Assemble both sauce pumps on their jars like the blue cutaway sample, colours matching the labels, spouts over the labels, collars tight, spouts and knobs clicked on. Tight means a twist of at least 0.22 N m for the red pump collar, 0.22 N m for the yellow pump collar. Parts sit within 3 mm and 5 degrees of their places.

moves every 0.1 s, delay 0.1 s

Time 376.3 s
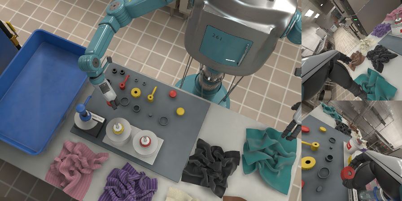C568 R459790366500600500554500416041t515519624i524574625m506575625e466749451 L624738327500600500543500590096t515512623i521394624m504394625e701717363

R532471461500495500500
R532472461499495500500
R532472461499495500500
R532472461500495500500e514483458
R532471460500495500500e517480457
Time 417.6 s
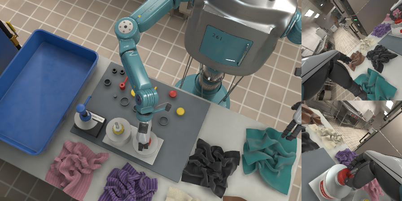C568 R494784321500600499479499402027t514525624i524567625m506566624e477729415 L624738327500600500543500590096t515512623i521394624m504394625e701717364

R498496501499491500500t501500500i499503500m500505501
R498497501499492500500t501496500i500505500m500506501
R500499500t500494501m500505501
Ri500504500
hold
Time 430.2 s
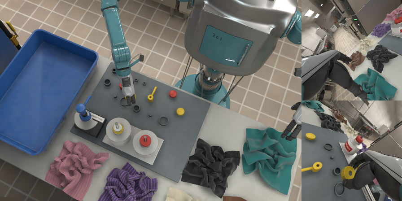C568 R475790372500600500519500402042t515519624i524576625m507576625e459724462 L624738327500600500543500590096t515512623i521394624m504394625e701717364

R488459461500486500500
R488459461500486500500
R488460460500486500500e509488455
R487466458500486500500
R487474457500486500500
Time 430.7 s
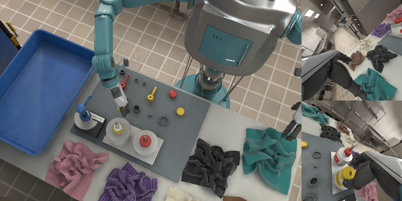C568 R469769351500600501543501410042t515519624i524576625m507576625e462719439 L624739327500600500543500590096t515512623i521394624m504394625e701717363

R489485463499487500500
R491495472499490501500
R493503485500495501500
R497507495
R498506500
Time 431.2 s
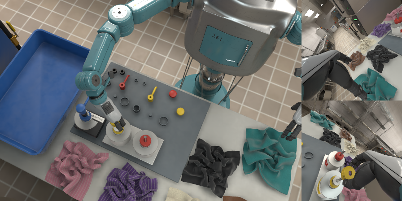C568 R465764336501600501558500419042t515519624i524576625m507576625e472719420 L624739327500600500543500590096t515512623i521394624m504394625e701717363

hold
hold
hold
R501505500502500504500
R501509500504500507500
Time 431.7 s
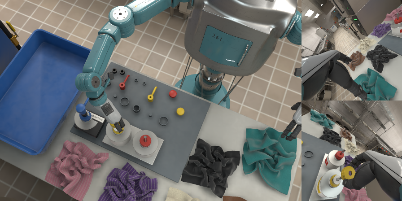C568 R464765336500600501558501419042t515519624i524576625m507576625e472719420 L624739327500600500543500590096t515512623i521394624m504394625e701717363

R502512500
R501515500501500502500
R500525501t500515497i500493499
R499533500e502513498
R500533500
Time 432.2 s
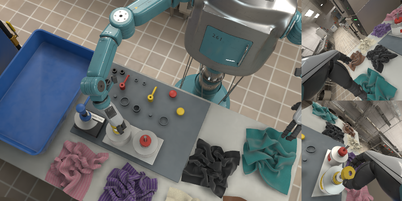C568 R464775337493600504558507419042t515519624i524575625m507576625e473723420 L624738327500600500543500590096t515512623i521394624m504394625e701717363

R500527500
R500516500
R500506500
hold
hold
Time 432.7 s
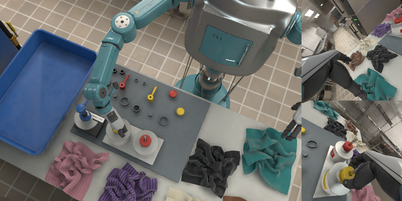C568 R464784337493600504558507419042t514519624i524575625m507576625e473727419 L624739327500600500543500590096t515512623i521394624m504394625e701717364

R500503500500505500500t502519496i499491499m499491498
R500505500500513500500t503527493i498487498m499487496
R499505500500525500500t503528492m499486496
R498505500501536500500t503529492i498486498m500486496
R498505500500541500500e489483516
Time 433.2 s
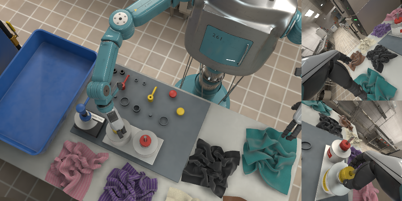C568 R464785337495600505535507407041t514520624i524575625m506576625e469725425 L624738327500600500543500590096t515512623i521394624m504394625e701717364

R499505501500541500500
R499505502500541500500
R499505501501544500500t503526493i498487497m499487497e502496497
R499505501501546500500t504524494i498488498m499488497e506500490
R499505502500549500500t504523495i499489498e510500483
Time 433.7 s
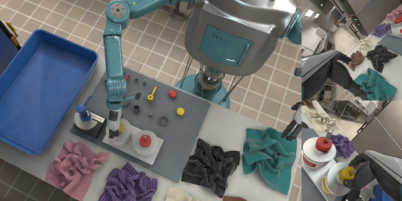C568 R464785336500600508461507408041t514520624i524574625m506576625e469719426 L624739327500600500543500590096t515512623i521394624m504394625e701717364

R498505502500550500500i499489498e515500476
R499505502501551500500t503522495e521501470
R499505502501552500500
R500505502501552501500
R500504502501550500500
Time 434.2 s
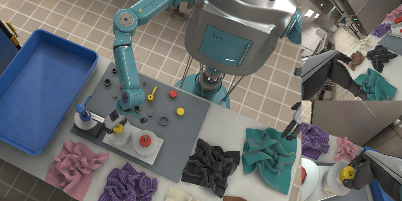C568 R464785336507600503404507473041t515519624i524575625m506576625e479720411 L624739327500600500543500590096t515512623i521394624m504394625e701717364

R501504502501542500500t502524494
R501504502501533500500
R501504502501527500500
R501504502501525500500
R501504502501517500500
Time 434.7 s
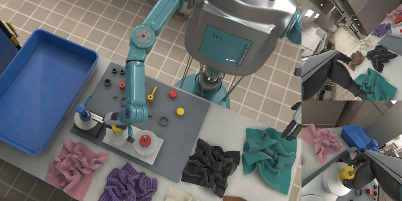C568 R464785336508600499407508537041t515519624i524575625m506576625e497725398 L624738327500600500543500590096t515512623i521394624m504394625e701717364

hold
hold
hold
Rt501520496i498490498m500491498
Rt500508499i499496500m500496500
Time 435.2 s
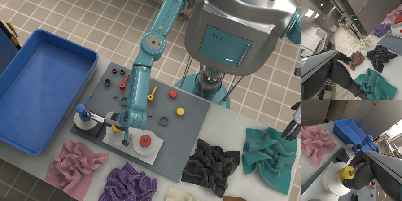C568 R464785336507600498412507546042t515518624i524575626m506576625e501725396 L624738327500600500543500590096t515512623i521394624m504394625e701717364

Rt500499500i500501500m500501500
Rt500499500m500501500
Rt500499500i500502500m500502500
Rt500499500i500502500m500502500
R501502501t500499500
R500492500501495500500
R499481499500490500500m500499500
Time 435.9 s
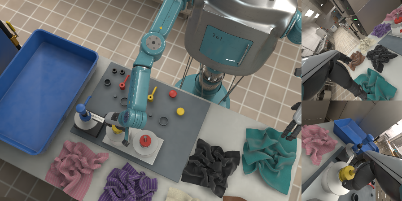C568 R464786337508600499411507546048t516516624i524578626m506579625e499725397 L624739327500600500543500590096t515512623i521394624m504394625e701717364

R499483500500492500500m500498500
hold
hold
Rm500501500
Rm500501500
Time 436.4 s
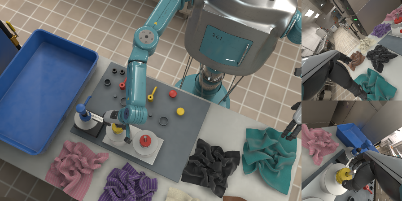C568 R464781337507600500408507538047t516516624i524578626m506577625e494722399 L624739327500600500543500590096t515512623i521394624m504394625e701717364

R500499500
R500499499500492500500t500505500i500495500m500495500e490495507
R500500499500476500500
R499501500500464500500i500494500m500495500
R499500501500456499500t499500500i500499500m501500500e462488533
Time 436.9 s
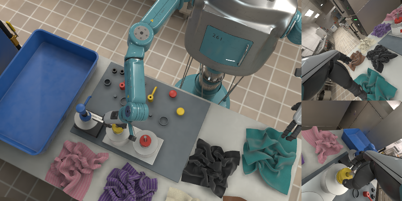C568 R464780336507600502401507509038t516520624i524573626m506573625e485719406 L624739327500600500543500590096t515512623i521394624m504394625e701717364

R500500500500453499500t500506499i499497499m500497499
R501500500500451499500t500501500i500499500m500498500
R501500500500451499500t500503500i500498500
R501500500500451499500t500508498i500495499m500496499e479499530
R501501500499451499500t500502500i500499500m500499500
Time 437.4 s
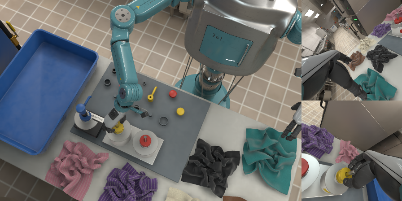C568 R464780337503600508430508429031t515524624i524570625m507570625e471717422 L624738327500600500543500590096t515512623i521394624m504394625e701717364

R500500499499452500500t500498500i500501500m500501500
R500500499500454500500m500502501
R499500500500456499500t500497501
R499500500500456499500
R499500500500456500500
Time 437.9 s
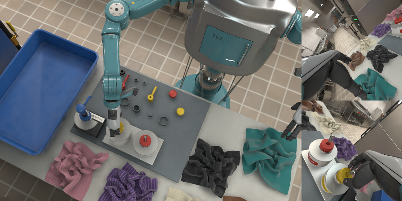C568 R464780337497600508505508400034t515522624i524571625m507571625e467721428 L624738327500600500543500590096t515512623i521394624m504394625e701717364

R500500500500455500500
R501503500499463500500
R501510500499485500500
R500513500500509500500e497500506
R499509500501528500500
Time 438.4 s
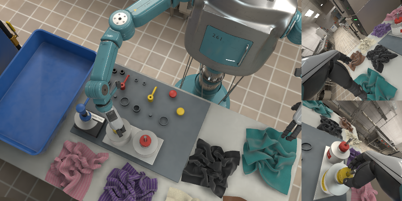C568 R464782336495600504544506410034t515522625i524570625m507571625e471726423 L624738327500600500543500590096t515512623i521394624m504394625e701717364

R498507501501538501500
R498507501501542501500i500501501
R499507502500543500500
R499507502500544500500t501501500e500494499
R499507502501549500500i499499500e505506491
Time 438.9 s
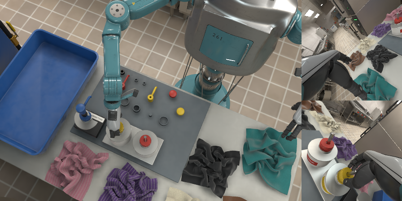C568 R464783336500600507473507404035t514522624i524573626m506572625e468720428 L624738327500600500543500590096t515512623i521394624m504394625e701717364

R499506501501554500500t501501500
R499506501500558500500i499498500
R499506502500559501500t502501500
R500505502501558501500i499497500
R500505501501557501500i499497499m500498500e537505460
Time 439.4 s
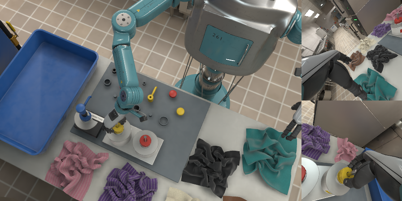C568 R464783336507600504404508472035t515522624i524573626m506572625e477723414 L624738327500600500543500590096t515512623i521394624m504394625e701717364

R501505501501548501500e537504465
R501505501500537502500t502502500i500497499
R501505500500531501500i500496499
R501505500500528501500m500498500
R502505500501518501500
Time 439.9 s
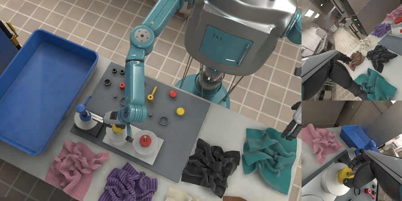C568 R463783337509600499408508539035t515522624i524572625m506571625e495725399 L624738327500600500543500590096t515512623i521394624m504394625e701717363

hold
Rt502503500i499496500
R501505499500500501500
Rm500498500
hold
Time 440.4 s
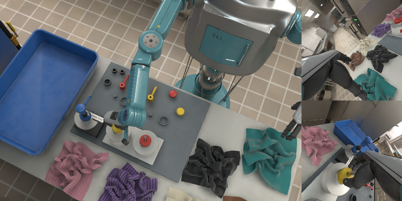C568 R464783337508600499411507545035t515522624i524572626m506572625e499725397 L624738327500600500543500590096t515512623i521394624m504394625e701717364

R501504499500499500500t501501500i499497500m500499500
R501498499500495500500i499497499m500500499
R501493499500490501500
R501493499500492501500t500500499
R500495500t499499500m500501501
